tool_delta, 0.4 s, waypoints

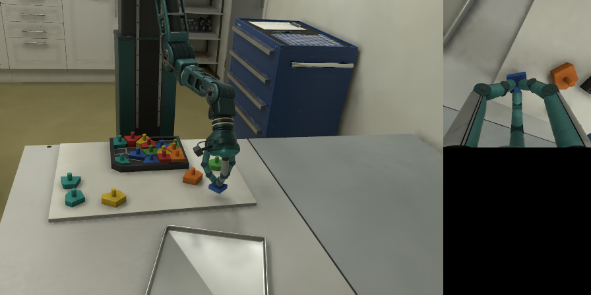R 54 617 989, 0 100 0, -25 0 97, 8, tips 0 -12 152, 10 6 152, -11 6 151. Base. Camera 691, 5 46 89, 99 -10 0

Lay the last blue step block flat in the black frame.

R561563469500500556492t500514493i483490489m516491490
